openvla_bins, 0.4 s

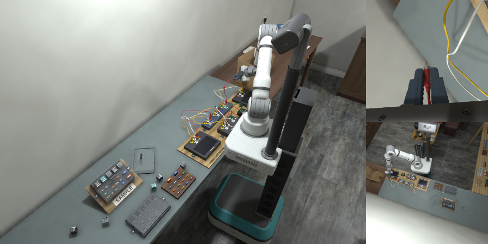R 388 -333 1935, -56 14 82, 13 99 -8, 9. Base. Camera 1279, -4 -73 -68

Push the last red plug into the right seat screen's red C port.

155 144 120 98 141 176 1 128 128 128
